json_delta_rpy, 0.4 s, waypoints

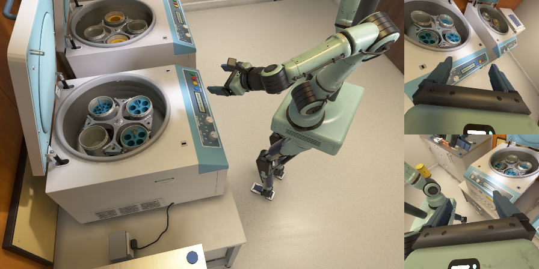R 310 -55 1255, -13 86 -50, 99 15 1, 94. L 250 382 1177, 84 -13 -53, 2 -96 28, 85. Camera -72 990 1822, 31 -49 -82, -84 -54 0

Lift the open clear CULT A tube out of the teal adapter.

{"right": {"position": {"x": -0.7, "y": 0.0, "z": 0.1}}, "left": {"position": {"x": 120.6, "y": 25.8, "z": -56.8}, "rotation": {"roll": 2.5, "pitch": 1.6, "yaw": 14.1}, "grip": 0.86}}
